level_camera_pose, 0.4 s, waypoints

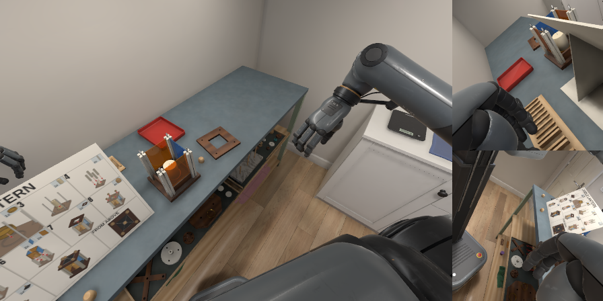R 263 399 362, 0 100 -1, -86 0 -50, 64, tips 17 6 124, 27 87 125, 6 87 125, -16 87 121. L -613 439 280, 1 100 0, -69 0 -73, 16, tips 17 -30 124, 25 -63 125, 6 -63 124, -14 -64 121. Base. Camera 642, 0 76 65, 100 0 0
R566600341500600499414500450064t500500500i500500500m500500500r500500500 L347610320501600500431500427016t500500500i500500500m500500500r500500500 B500500500

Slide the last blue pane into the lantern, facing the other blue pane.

Rt500499500 L344632319500600500431500427016t500501500r500501500
